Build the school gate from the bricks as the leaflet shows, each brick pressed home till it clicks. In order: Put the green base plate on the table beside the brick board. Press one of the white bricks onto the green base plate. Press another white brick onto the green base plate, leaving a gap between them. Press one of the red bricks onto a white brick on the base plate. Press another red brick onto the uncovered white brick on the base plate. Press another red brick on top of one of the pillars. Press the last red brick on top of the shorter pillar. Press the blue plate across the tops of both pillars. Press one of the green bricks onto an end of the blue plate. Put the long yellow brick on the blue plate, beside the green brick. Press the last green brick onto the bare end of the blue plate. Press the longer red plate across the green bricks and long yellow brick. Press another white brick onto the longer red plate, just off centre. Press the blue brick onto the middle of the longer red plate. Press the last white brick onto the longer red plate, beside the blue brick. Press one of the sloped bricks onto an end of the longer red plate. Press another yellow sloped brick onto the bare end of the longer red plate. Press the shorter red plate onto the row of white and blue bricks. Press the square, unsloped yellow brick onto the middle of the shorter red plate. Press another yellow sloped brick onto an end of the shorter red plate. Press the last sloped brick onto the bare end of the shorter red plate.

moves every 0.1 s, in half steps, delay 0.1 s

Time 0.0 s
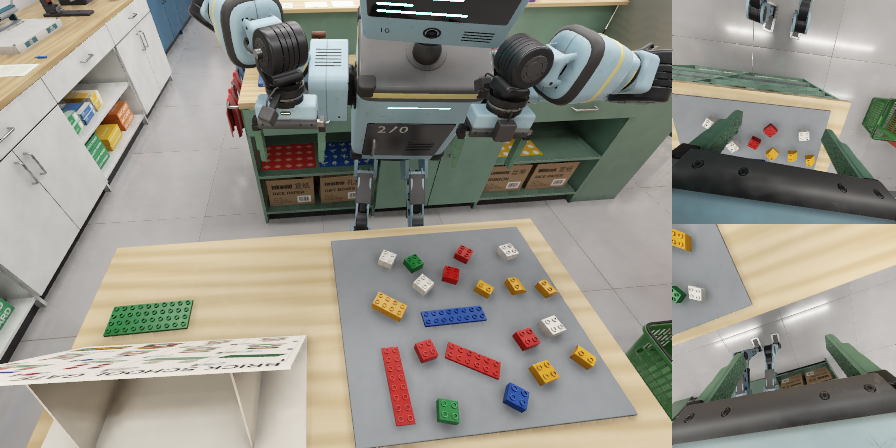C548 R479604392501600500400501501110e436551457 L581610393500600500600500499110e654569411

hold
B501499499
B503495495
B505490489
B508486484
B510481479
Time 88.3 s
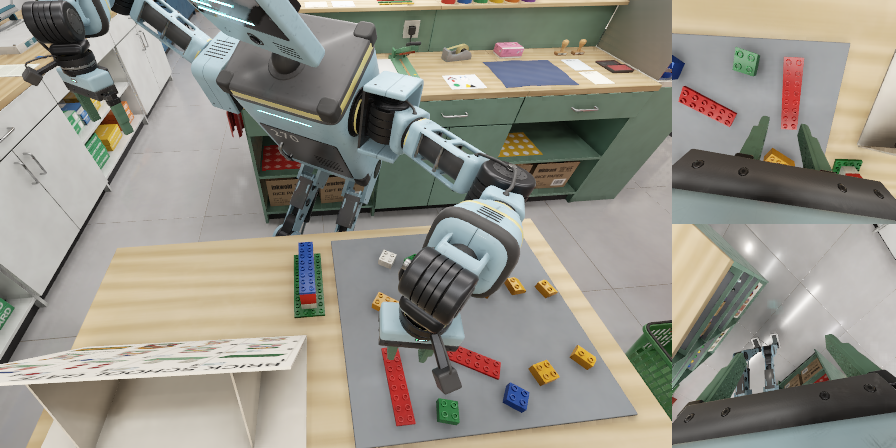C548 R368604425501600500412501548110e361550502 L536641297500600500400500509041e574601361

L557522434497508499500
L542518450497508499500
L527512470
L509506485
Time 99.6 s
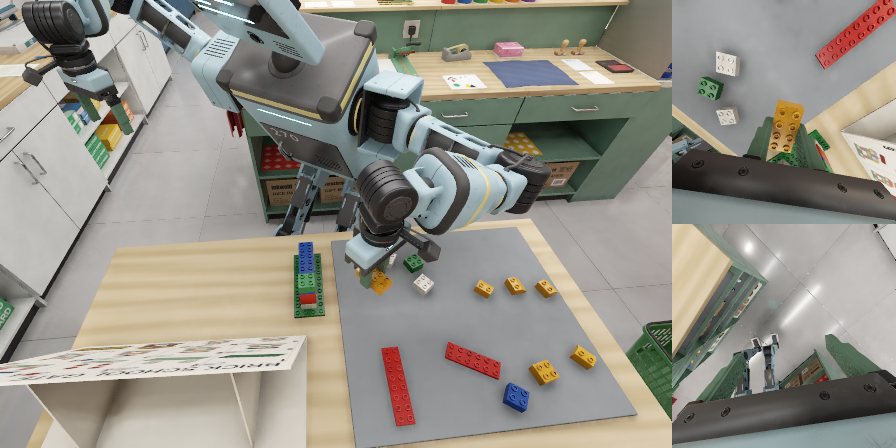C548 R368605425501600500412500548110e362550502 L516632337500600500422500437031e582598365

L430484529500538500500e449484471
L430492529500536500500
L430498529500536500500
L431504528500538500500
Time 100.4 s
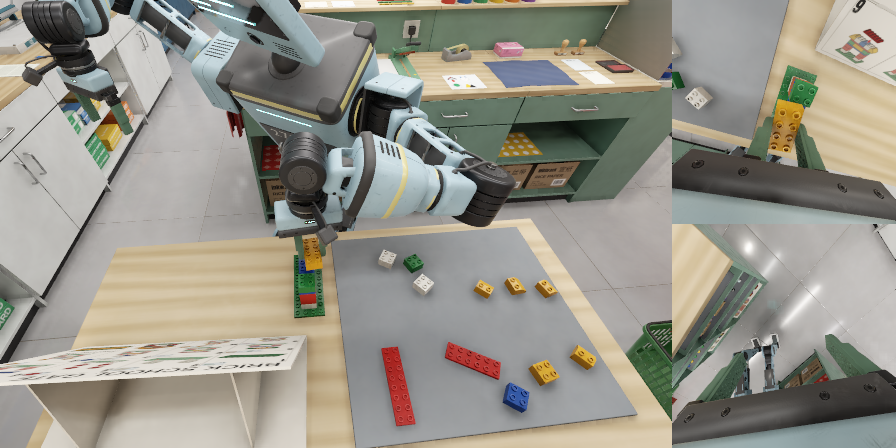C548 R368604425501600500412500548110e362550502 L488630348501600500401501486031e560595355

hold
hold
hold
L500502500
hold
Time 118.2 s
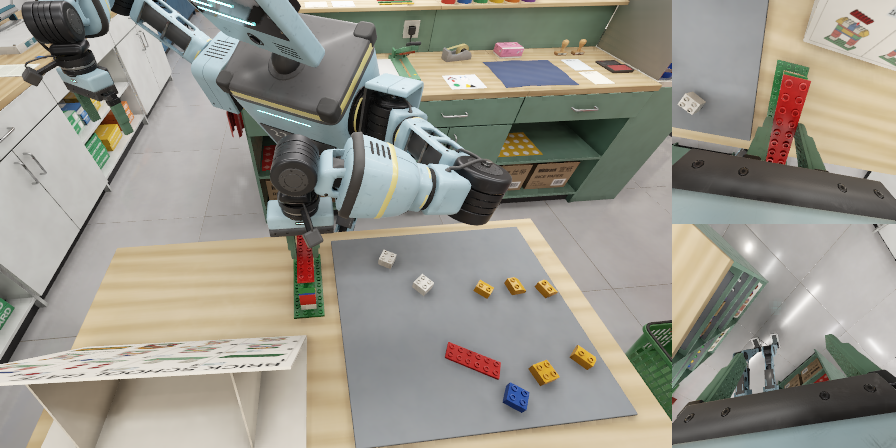C548 R368604425501600500412500548110e361551502 L486631348500600500400500491031e560594355

L500512496
L499510498
L500506500
L500506500
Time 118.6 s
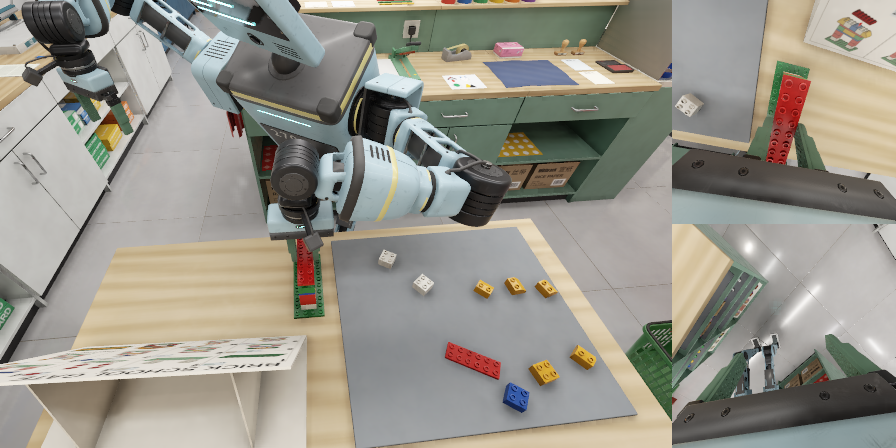C548 R368604424501600500412501548110e361551502 L486633347500600500400500491031e561594355

L500510500
L500512500
L500514500
L500518500
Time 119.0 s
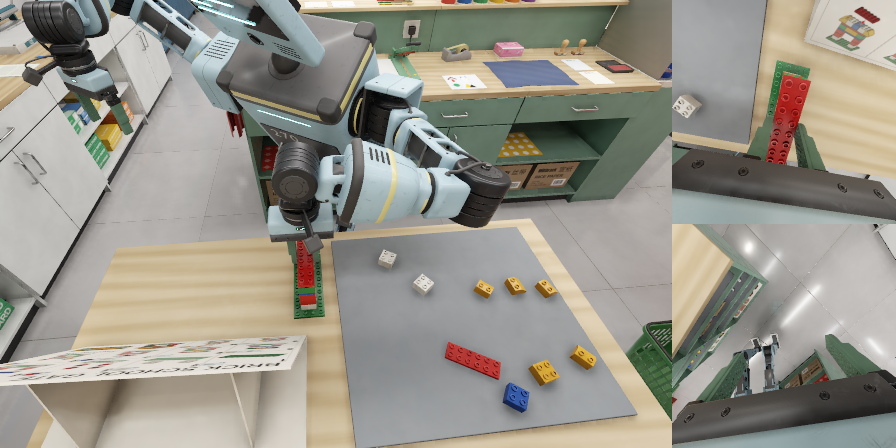C548 R368604425501600500412501548110e361551502 L486634347500600500400500491031e561595355

L500520500
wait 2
L500510500
L500502500502500499510
L500500500502500499506
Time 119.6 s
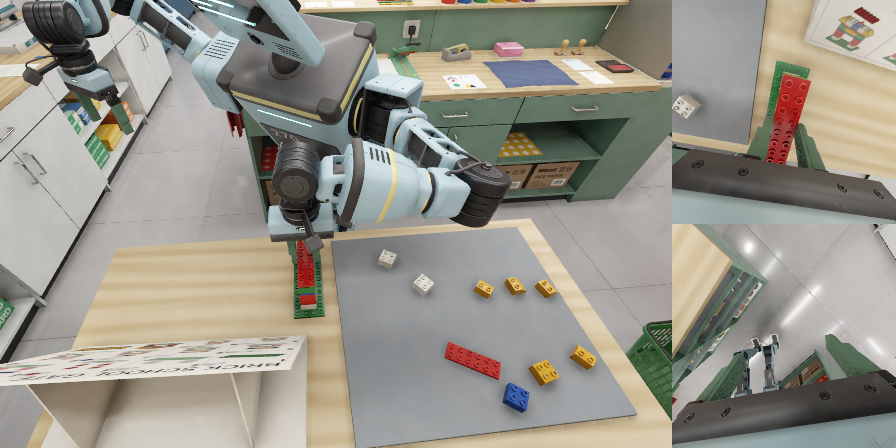C548 R368605425501600500412501548110e361551502 L486634347500600500400500491038e561595355

hold
hold
L500496500
L500486500
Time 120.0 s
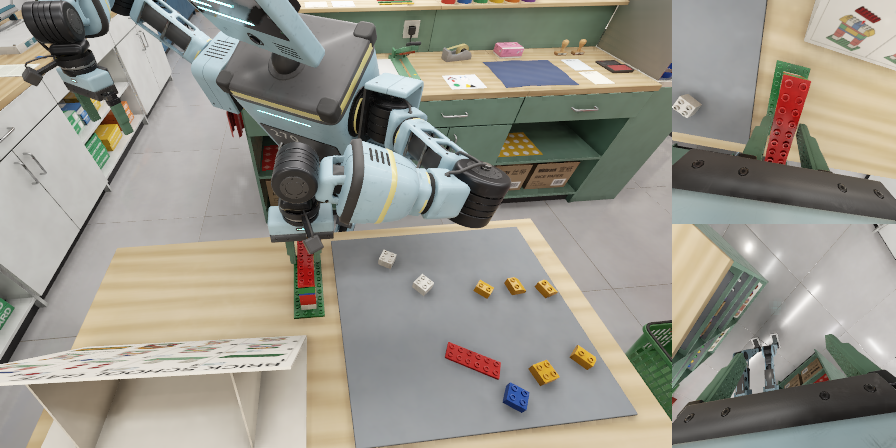C548 R368604425501600500412501548110e361551502 L486634347500600500400500491037e561595355

L500478500
L500480500
L500488500
hold
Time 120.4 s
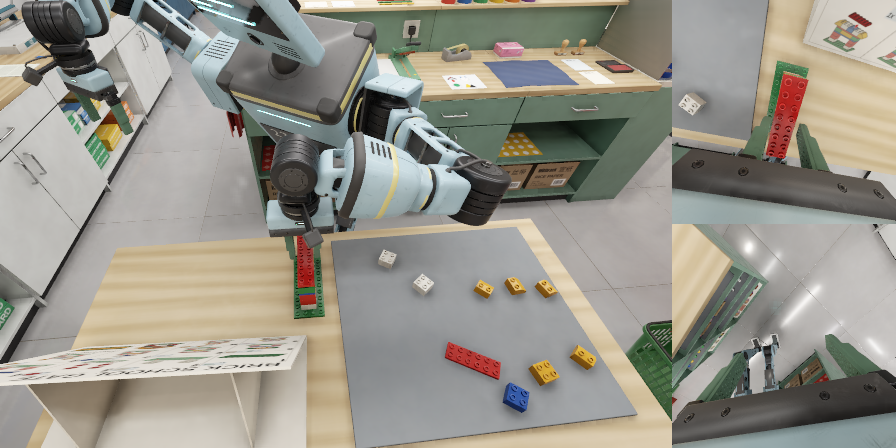C548 R368604425501600500412501548110e361551502 L486630347500600500400500491037e560594355

hold
L500500500500500500476
hold
hold
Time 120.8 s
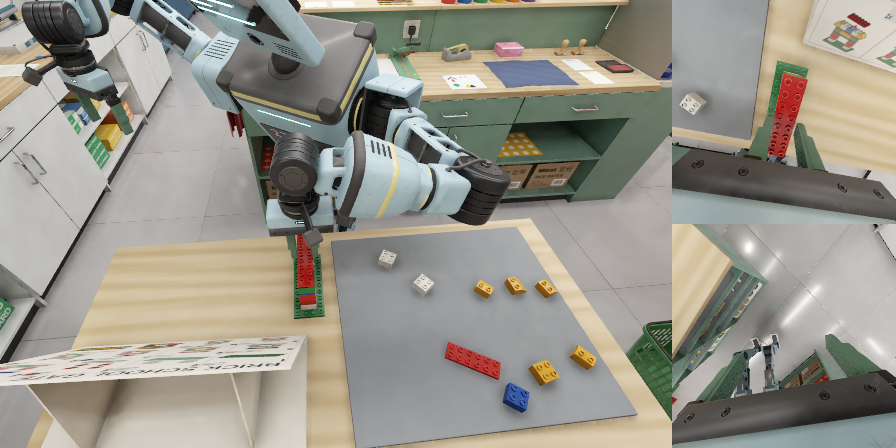C548 R368604425501600500412501548110e361551502 L486630347500600500400500491015e560594355

hold
hold
L500504500
L500508500
L500514500
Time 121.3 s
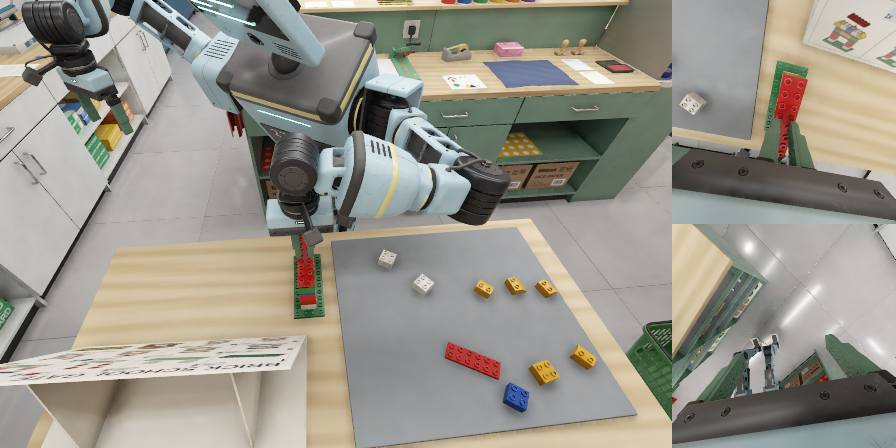C548 R368604425501600500412501548110e361551502 L486630347500600500400500491013e560594355

L500516500
L500516500
L500522500
L500530500
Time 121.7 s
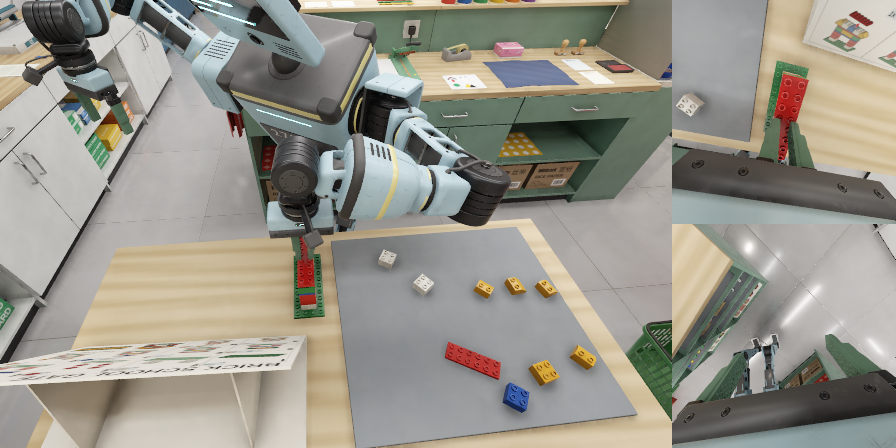C548 R368604425501600500412501548110e361551502 L486632347500600500400500491013e560594355

L500536500
L500542500
L500546500
L500544500
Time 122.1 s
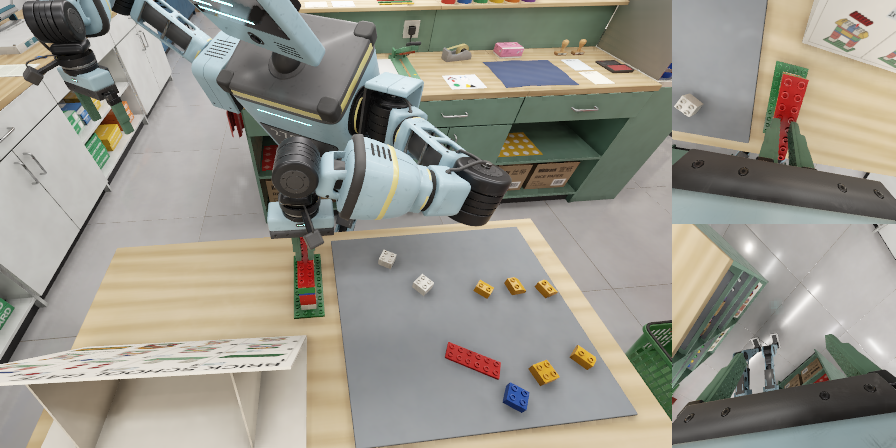C548 R369604425501600500412501548110e361551502 L486632347499600499400499491013e561595355

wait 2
L500522500
L500502500e498494501
L501492502e496486502
L501482502500500500528
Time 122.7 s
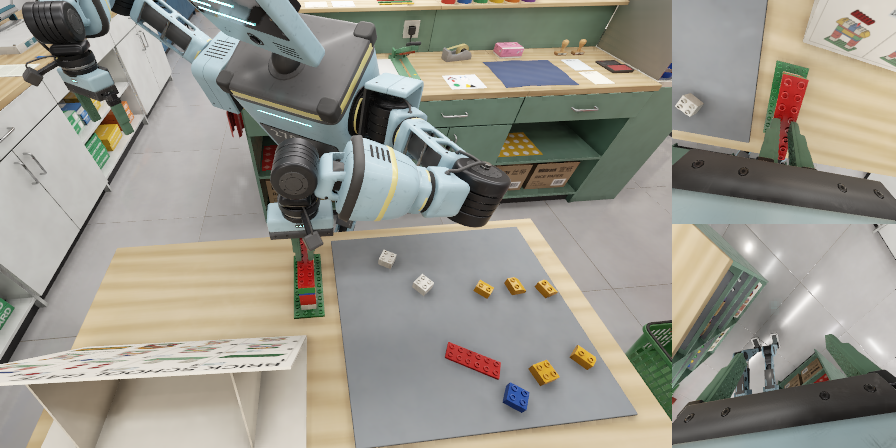C548 R368605424501600500412501548110e361551502 L486632347500600500400500491013e560594355

L501470502
L503464501
L519460505500506500500
L541462511500512500500e538470519
